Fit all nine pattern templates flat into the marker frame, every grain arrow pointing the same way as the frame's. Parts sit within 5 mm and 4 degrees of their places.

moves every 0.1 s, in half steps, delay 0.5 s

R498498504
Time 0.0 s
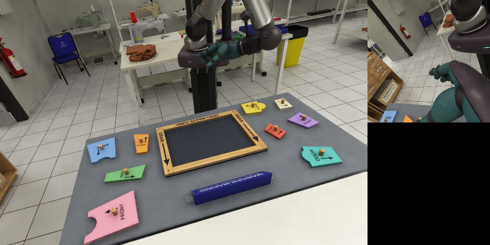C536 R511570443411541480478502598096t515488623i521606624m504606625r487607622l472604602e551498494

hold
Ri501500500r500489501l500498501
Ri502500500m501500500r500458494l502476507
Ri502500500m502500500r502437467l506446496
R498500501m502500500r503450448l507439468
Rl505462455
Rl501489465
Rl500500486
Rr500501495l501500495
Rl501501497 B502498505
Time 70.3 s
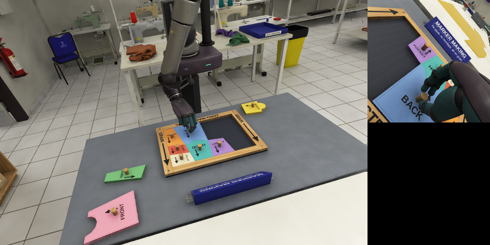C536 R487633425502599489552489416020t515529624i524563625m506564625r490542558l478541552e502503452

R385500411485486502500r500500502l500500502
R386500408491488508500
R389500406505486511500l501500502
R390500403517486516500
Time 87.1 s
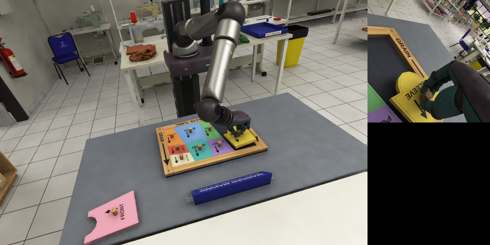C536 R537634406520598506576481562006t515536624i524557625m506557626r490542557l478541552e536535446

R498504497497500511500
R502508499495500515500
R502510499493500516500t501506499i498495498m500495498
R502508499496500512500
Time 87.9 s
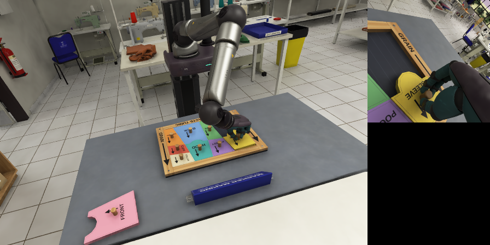C536 R537638405513599504578487562006t516536623i524558626m507557626r490542557l478541552e538537447

hold
hold
Rt500503499i500497499m500497499
R497498499t500499500i500499500m500499500
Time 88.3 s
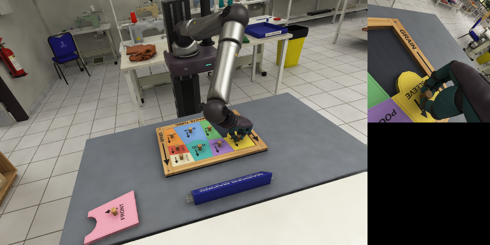C536 R537639404509600503578491562006t516536624i524558626m507557626r490542557l478541552e539538448

R497496499t500498500i500502500m500502500
R497490499t500496500i500504500m500504500
R493468497500502500500t500493500i500507499m500509499r500500502l500499501
R484442493499508498500i499507499m500508499l500499504
R456430478495524491500t499496500m499505499r500498506l500499503
R428436462488542484500i499502500m499500500l501498503
R406458449481554476500i500499500r500500504l501498503
R400478446479560473500r500500502l501499503e424478467
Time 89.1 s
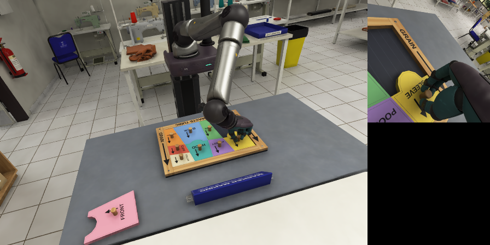C536 R537638404509600503578491562013t516533624i524562626m507561626r490542557l478541552e539537448

R395494442483562475500i500498500r500500502
R389498436489566478500
R384500432497568483500r500500502l500500501
R382500429503568486500l500500501
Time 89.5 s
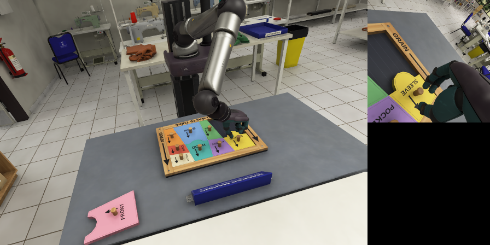C536 R529627399515599496587489548024t515529624i523568625m506567625r490540563l478539556e531528447

R381500427506568487500
R381500427508568486500l500501501
R380498425508570486500
R380498425508570486500
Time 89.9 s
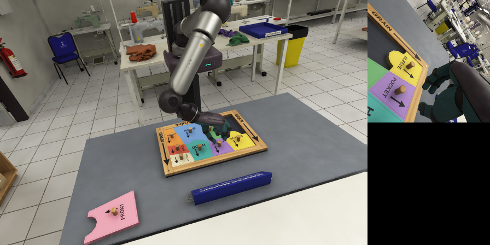C536 R511626388524595480597479514023t515528624i523566625m506566625r490540565l479539558e516528440

R381498427508570486500
R381500427507568484500e442528489
R383500426507568484500e445528491
R382500424507568484500
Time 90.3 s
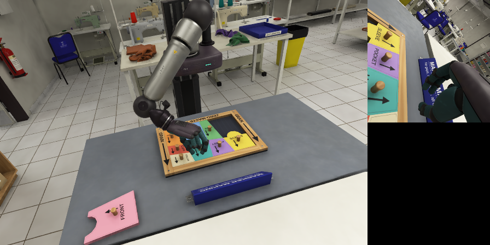C536 R490626375522594474592471473023t515528624i523566625m506566625r490541566l479539559e502530436

R384498425509568488500
R387496426513568490500
R397498431522564501500
R406498433531560509500
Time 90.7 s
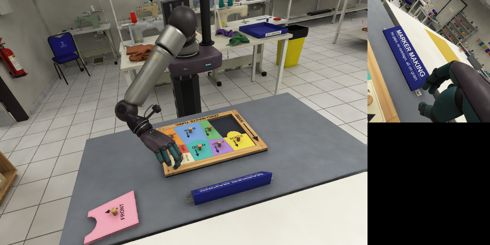C536 R468626362520593470569465437023t515528624i523566625m506566625r490541566l479539560e490535434

R415506437535558516500
R422514440532554518500
R438526451524546516500
R455534464512532512500
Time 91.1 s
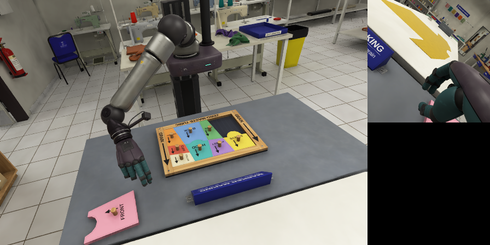C536 R447626349515594470535467412023t515528624i523566625m506566625r490541566l479539560e483539434

R476528480504518507500
hold
hold
hold
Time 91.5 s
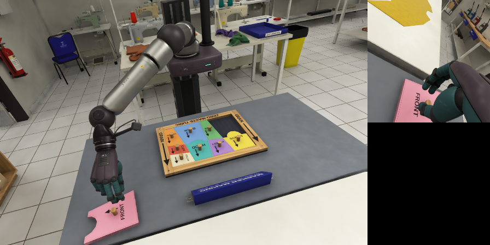C536 R431628339501599488504488401023t515528624i523566625m506566625r490541566l479539560e481549432

hold
hold
hold
R503498505
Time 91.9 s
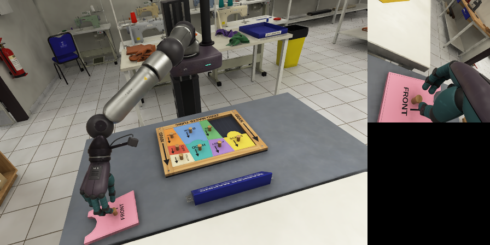C536 R426633335496600491493491401023t515528624i523566625m506566625r490541566l479539560e480555432

hold
R503496505
hold
hold
hold
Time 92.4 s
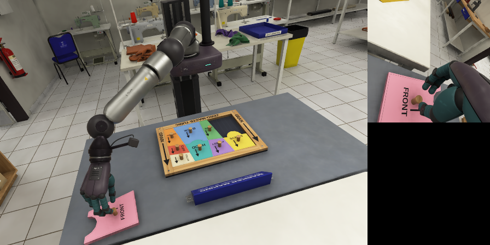C536 R426633335496600491493491401023t515528624i523566625m506566625r490541566l479539560e480555432

R501518502500502500500
R501536502t500504500i500496500m500495500
R502544503
R502534503t500504500i500496500m500495500
R501518502500500500500t500503500i500496500m500495500
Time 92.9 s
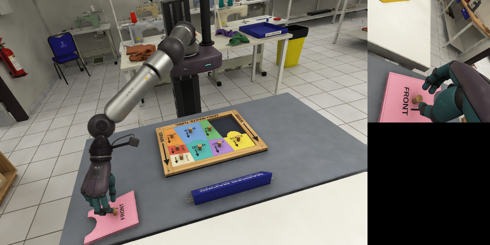C536 R426632336496600491494491401023t515528624i523566625m506566625r490541566l479539560e481554432

R499510503t500503500i500496500m501500500
R499504503t500503500i500496500m500501500
R501502502t500503500i500496500
Rt499500500i501500500m500499500
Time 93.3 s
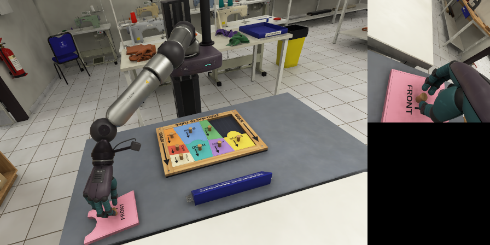C536 R427638335496600492493491401016t515532624i523562625m506562625r490541566l479539560e480558432

Rt500504499i500499499m500496499r500500498l500500499
Rt500503499m500497499r500500497l500500497
R500496504t501504499i499498500m500497499
R500488504r500500497l501500497
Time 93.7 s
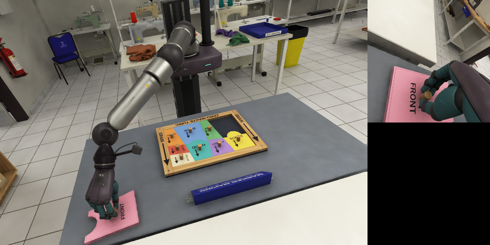C536 R427640335496600492493491401010t515534624i524558625m506561625r490541566l479539560e479560432

R501478502
R501462502t500505499i500498499m500497499r500500497l500501498
R501452502
R500460504i500497499m500497499r499501498l500501499
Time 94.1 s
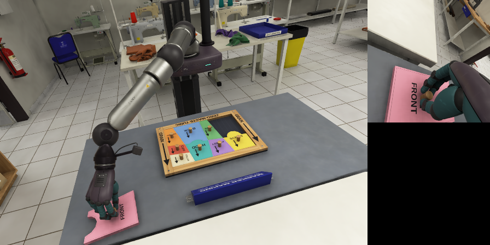C536 R427641335496600492493491401008t515535624i524558625m506559625r490541564l478539558e479560432

R502476503t500506498m500496499l500500499
Rt500507498r500501498l500501498
R501496502i499497499m500495498r500501498
Rt500507498i499496499r500501498l500501498
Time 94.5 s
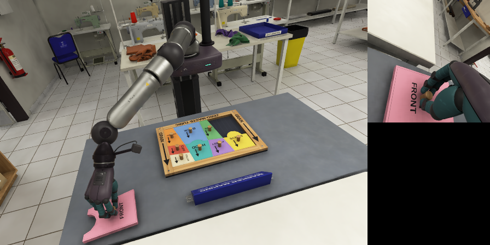C536 R427637335496600492493491401007t515536624i524557625m506559625r491541561l479540555e480556432

R502492503r500501498
R509474511500496500500
R522452524500490500500
R550444552500478500500
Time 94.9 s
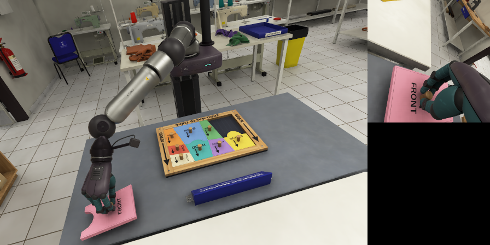C536 R427633336496600492493491401007t515536624i524557625m507559626r490542559l478541553e481555431

R579452583500468500500
R601470605502458499500
R609484614502454499500e571414525
R611494617502452499500
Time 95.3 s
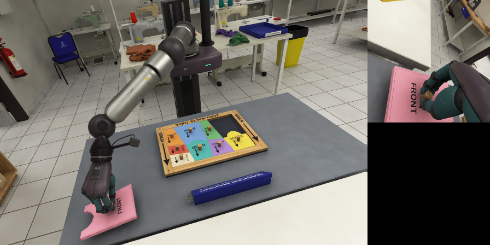C536 R427631336496600492494492401006t515536624i524556625m507559625r490543557l478542552e483551432

R613498616501452497500
R613498616501452497500
R611498617502452499500
R611498617502452499500
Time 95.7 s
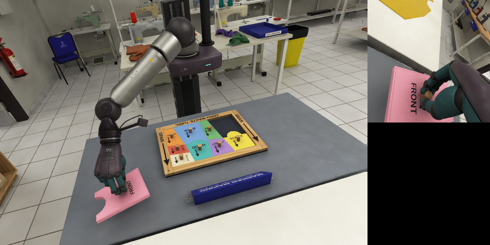C536 R441624350497600491513491401006t515536624i524556625m507558625r490543557l478542552e495534435

R611498617502452499500e552456536
R611498617502452499500e552462536
R611498617502452499500
R610498616503452498500
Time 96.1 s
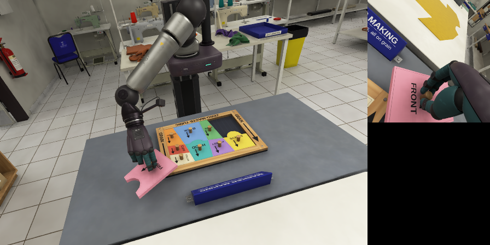C536 R461624369501600491540491409006t515536624i524556625m507558625r490543557l478542552e505522440

R610500616503452498500
R610500616502452499500
R609500618502452499500e551470549
R608498617502452499500e553472552
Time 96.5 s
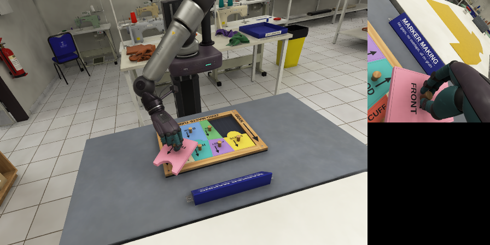C536 R481624389503600491565492424006t515536624i524556625m507558625r490543557l478542552e514514447

R608500617502452499500
R605512612502454499500
R597526602502458499500
R570544577502470499500
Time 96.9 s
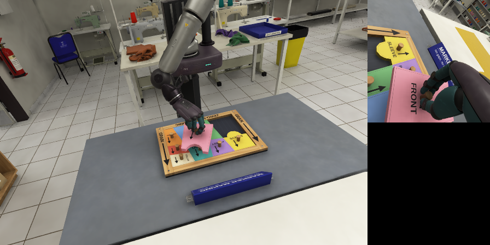C536 R501624409505600493583492445006t515536624i524556625m507558625r490543557l478542552e523507455

R544550550502480499500
R519540524
R506520510
hold
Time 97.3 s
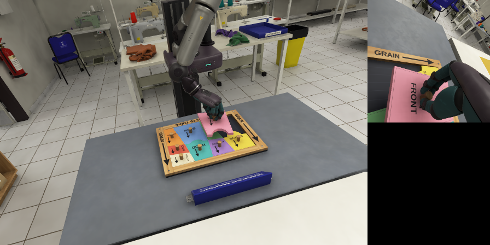C536 R520625429507600495595492471006t515536624i524556625m507558625r490543557l478542552e531504464

hold
hold
hold
hold
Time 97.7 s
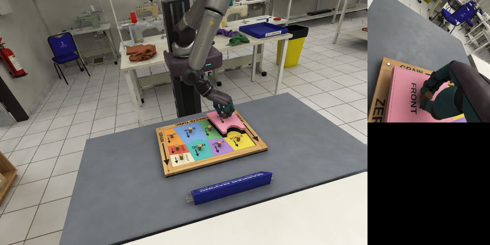C536 R528633437507600497598492482006t515536624i524556625m507558625r490543557l478542552e535508462

R496498500
R495498499
hold
hold
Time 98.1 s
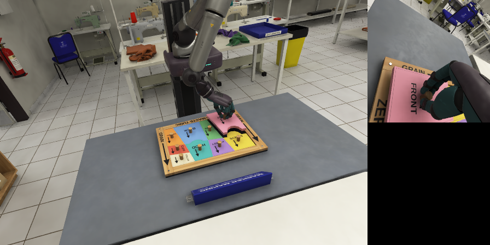C536 R529633437507600497598492482006t515536624i524556625m507558625r490543557l478542552e535508462

hold
R497498502503502501500
R497500502504504502500
R496504500504502502500
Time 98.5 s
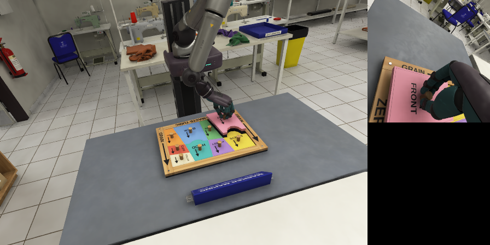C536 R528633437507600497598492482006t515536624i524556625m507558625r490543557l478542552e535508461

R498508501e510512497
R497512499
R499514498
R500510488
R503506482
